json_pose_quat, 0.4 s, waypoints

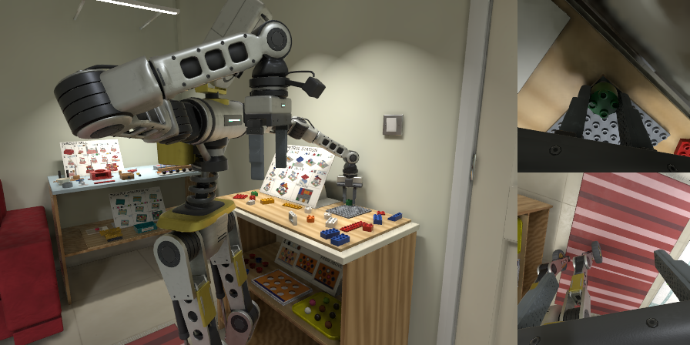R 350 -331 351, 0 0 -100, 0 -100 0, 110. L 396 608 39, 0 -1 -100, 100 -4 0, 30. Base. Camera 538 -841 442, -38 91 -18, 92 38 -2
{"right": {"position": [0.350, -0.331, 0.351], "rotation": [0.000, -1.000, 0.000, 0.000], "gripper": 0.110}, "left": {"position": [0.396, 0.608, 0.039], "rotation": [0.005, 0.720, 0.694, -0.001], "gripper": 0.030}, "base": [0.000, 0.000, 0.000]}

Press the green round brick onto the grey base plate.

{"right": {"position": [0.350, -0.330, 0.351]}, "left": {"position": [0.396, 0.608, 0.030], "rotation": [0.003, 0.720, 0.694, -0.002], "gripper": 0.021}}
